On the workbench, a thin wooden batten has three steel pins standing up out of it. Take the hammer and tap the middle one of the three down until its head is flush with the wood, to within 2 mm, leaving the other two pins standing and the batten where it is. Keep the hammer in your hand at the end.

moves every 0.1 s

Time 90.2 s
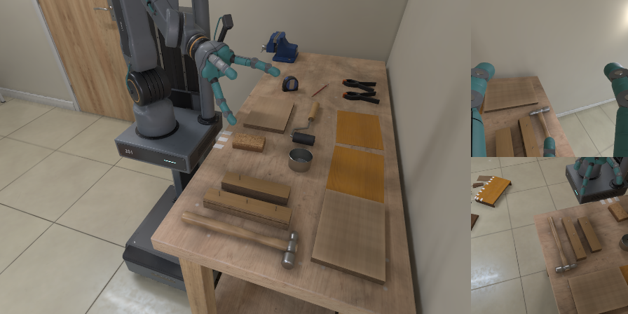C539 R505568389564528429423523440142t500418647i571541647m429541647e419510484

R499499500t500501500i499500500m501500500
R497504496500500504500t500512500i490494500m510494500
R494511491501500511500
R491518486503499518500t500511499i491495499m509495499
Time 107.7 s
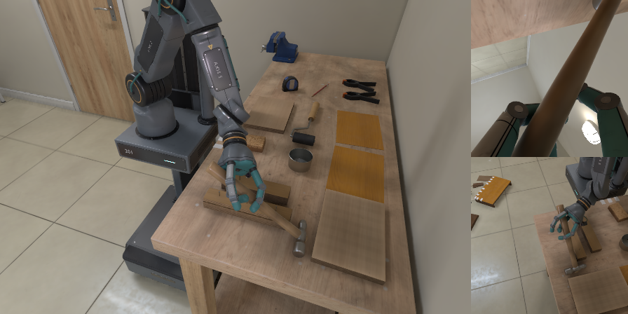C539 R502623356509542410561426472029t500515625i522513647m477513647e467529439

Rt500502499
Rt500490504
Rt500487506
Rt500487505
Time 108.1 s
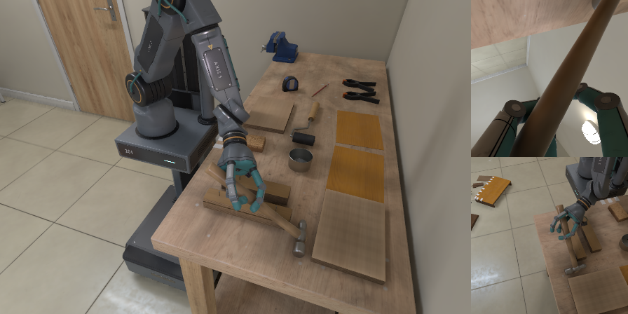C539 R503623356510542410561426472025t500508629i522513647m477513647e467529439

Rt500487504
Rt500488503
Rt500493501
Rt500497499
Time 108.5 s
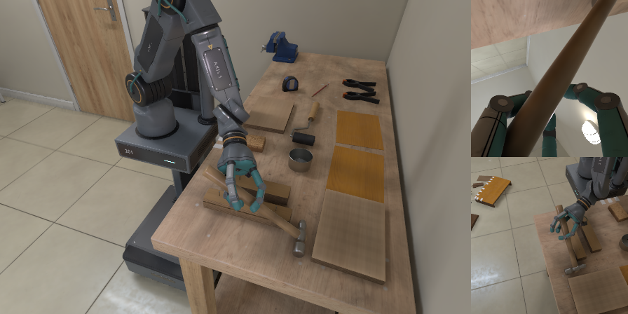C539 R503623356510542410561426472022t500496632i522513647m477513647e467529439

Ri497498500m503498500
Rt500498499i489494500m511494500
Rm511494500
hold
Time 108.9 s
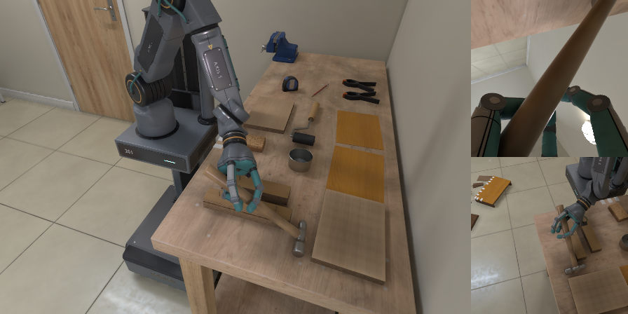C539 R503623356510542410561426472012t500494631i515509648m484509647e467529439

hold
hold
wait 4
R506495495506502497500
R512490490512504493500
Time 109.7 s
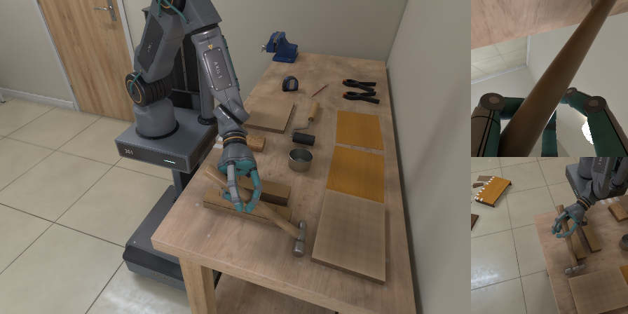C539 R503623356509543410561426471006t500494631i512507647m488507647e467529440

R515486486517508491500
R512484484518510490500
R508483482518513491500t500501500
R504482481518514492500
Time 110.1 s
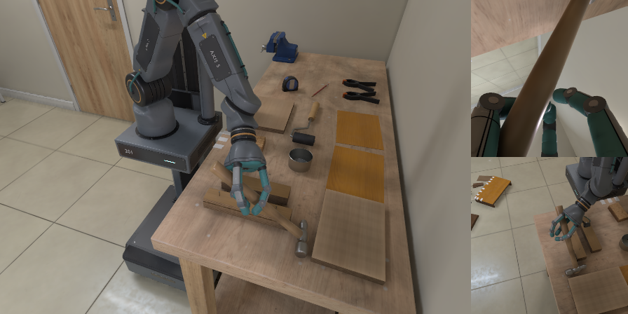C539 R506619351505557418550428452007t500493632i512507647m488507647e464527440

R501482484517515492500
R499483489517515492500
R496483495518515491500
R493485498519515491500
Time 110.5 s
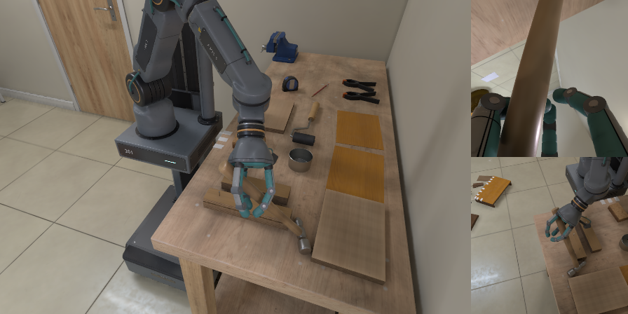C539 R506614346497571430535435433006t500494632i512507647m488507647e462527438

R490486499519515491500
R488487500519514491500
R488486500519513491500
R489485502519513491500m500499499
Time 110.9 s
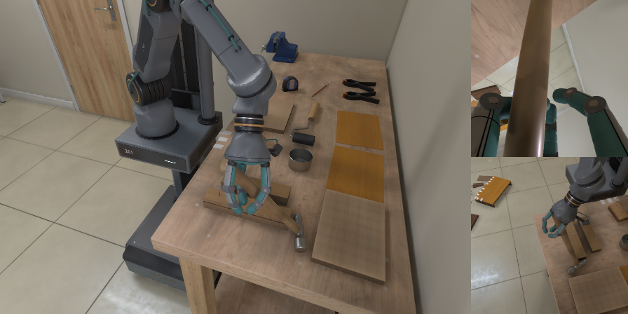C539 R503611346493584446518447417008t500492633i512507647m488507647e460527436

R491484504519513491500m500498499
R493484507520513491500m500497499
R495483509520513490500m499498500
R496482512520512490500
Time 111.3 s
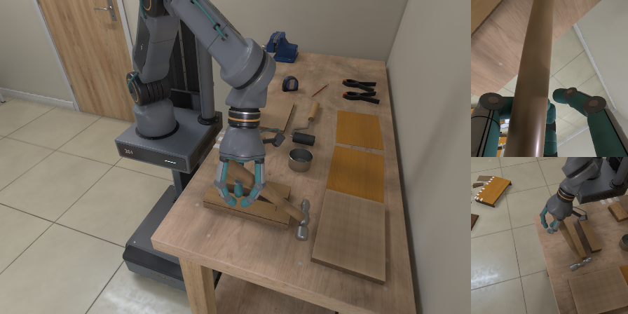C539 R501607348494593465501465406007t500492633i512507647m489506646e459529432

R495481514521511490500
R493480516521508490500
R484482515519501488500
R475485512515494486500
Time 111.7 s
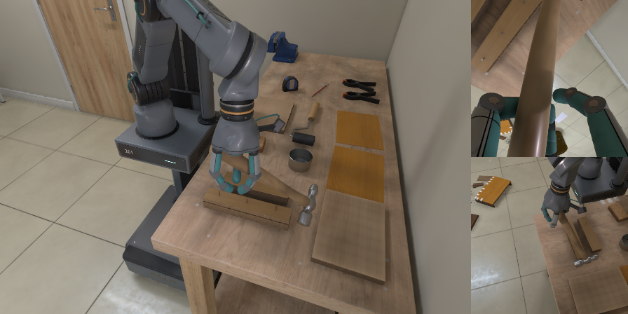C539 R499602353500599486490486402007t500492633i512507647m488505646e456530428

R466491508511488483500
R462498505508486482500
R461505503506485481500m500502501
R461512504505486481500
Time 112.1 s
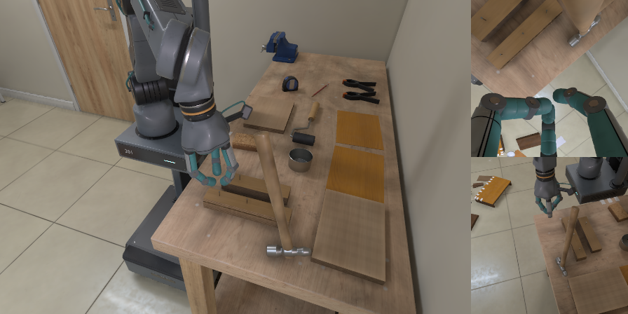C539 R489600356519598498502498400005t500494632i511507647m488505646e446526428

R461517506504487480500
R462522511504489479500t500499500
R463526515504490478500
R464529518504492478500
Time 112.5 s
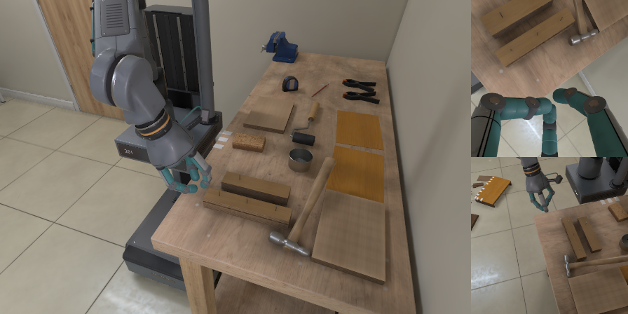C539 R478607359540591506515500401006t500494632i511507647m488507647e436525428

R466532520504493478500
R469535522504495477500
R472537524504496477500
R475537524505497478500
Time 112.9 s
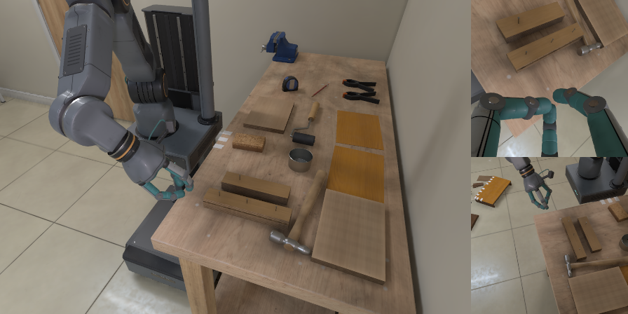C539 R469616364558580513521500402007t500494632i511507647m488507647e427527424

R482527518503498484500
R490515511502499490500
hold
hold
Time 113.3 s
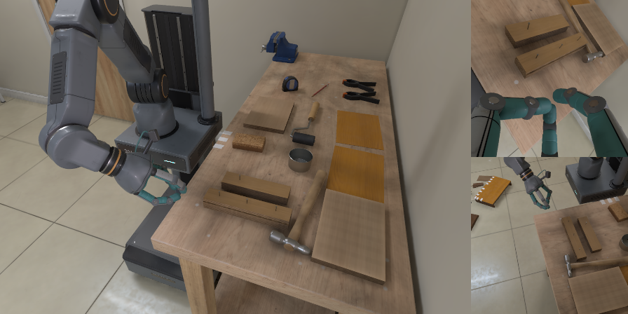C539 R464624370571568517523500403007t500494632i511507647m488507647e422530419

hold
hold
R508496503503507502500t500476514i517509500m483509500
R518492505506515504500t500473514i519511500m481511500
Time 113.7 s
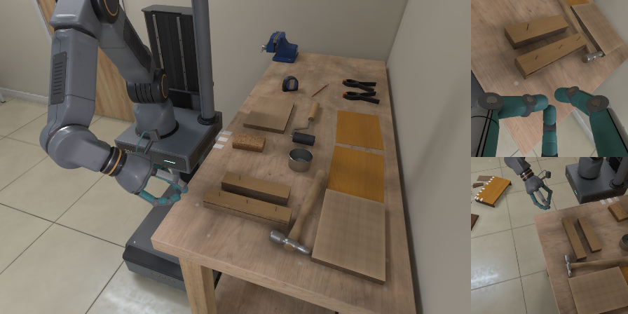C539 R465624370571568515520501402024t500482640i518510647m482511647e422530419

R527489508509521505500t500475511
R531488509510523506500
R533488510510523506500
R534488510510523506500
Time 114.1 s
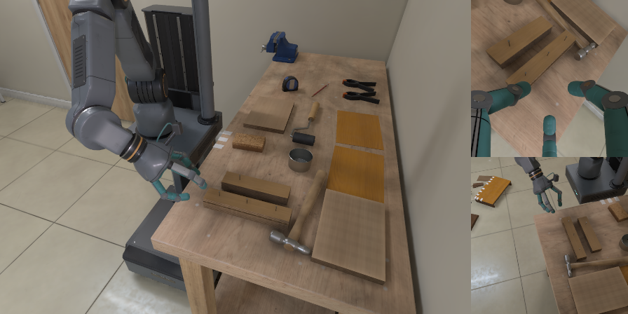C539 R475620372569572506495512401055t500465646i530518647m469518647e427524427

R536488510509524506500
R537489510509524506500
R538490511509524505500
R539491511510524505500
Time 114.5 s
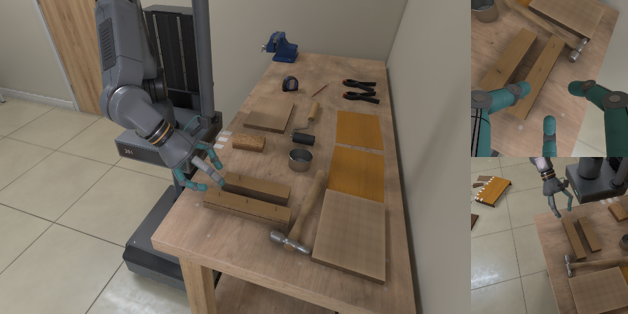C539 R487618375565576496469521407055t500465646i530518647m469518647e432520436

R540491511510524505500
R541492510510524505500
R541493510510524505500
R541494510510524505500
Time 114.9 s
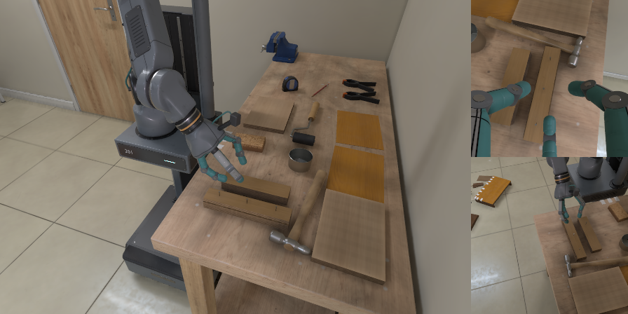C539 R500616378558581489445528421055t500465646i530518647m469518647e438518442

R541495510510524506500
R541496511509524506500
R541497510509524505500
R540499510510524505500
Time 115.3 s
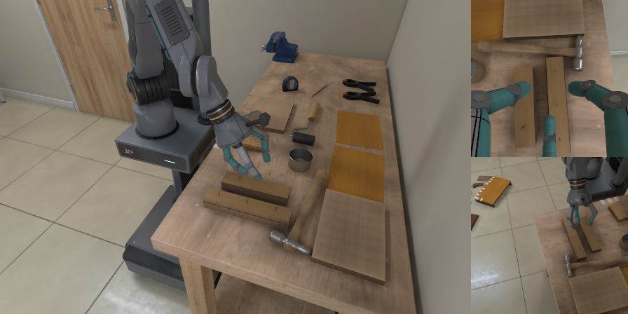C539 R511615381549586484427530438055t500465646i530518647m469518647e445518446

R539500509510524505500
R539502509510524505500
R538503509510525505500
R537504509510525505500
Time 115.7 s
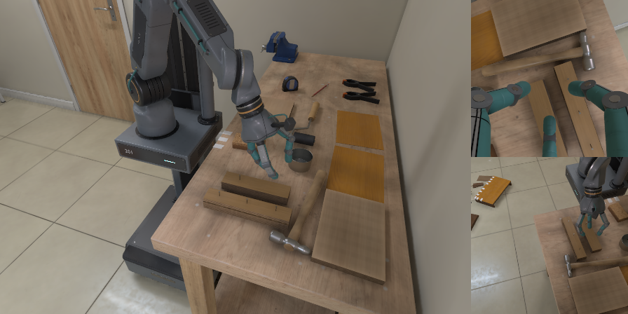C539 R525616384538591482411531466055t500465646i530518647m469518647e453520446

R535506509510525506500
R533508508510524506500
R531510508509524506500
R530511507509524505500
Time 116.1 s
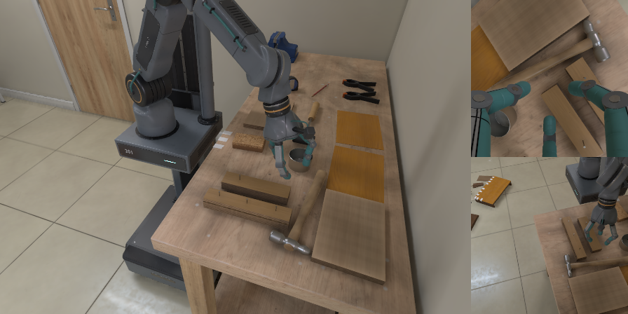C539 R536619386527595483404527494055t500465646i530518647m469518647e463525444

R528513506509524505500
R526515506510524505500
R523517505510524506500
R521519504510524506500
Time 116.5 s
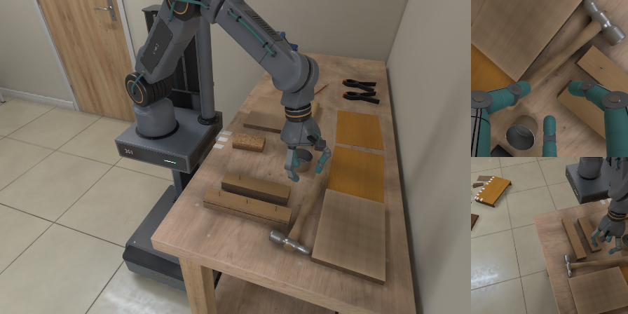C539 R543623388519597487404521518055t500465646i530518647m469518647e473532441

R518521504510524506500
R516523503509523505500
R512525503507517504500
R509526502505511502500
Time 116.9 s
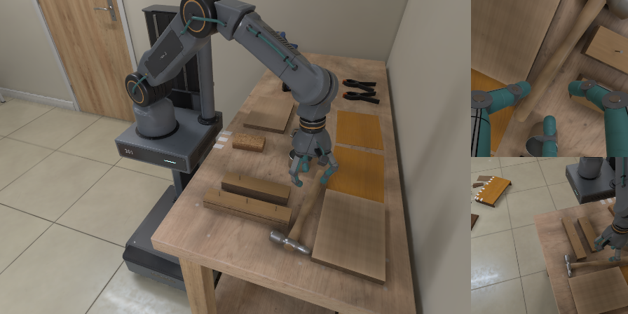C539 R549632389510599494411511545055t500465646i530518647m469518647e482541437

R505525502
R503521501501502500500
R501514501
hold
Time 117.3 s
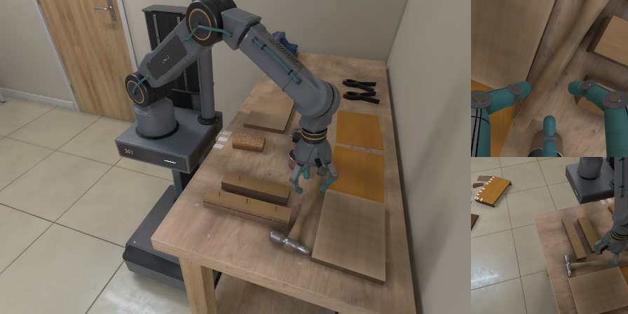C539 R550638389509599495413510548055t500465646i530518647m469518647e485545435

hold
hold
hold
R498510500
R498521500
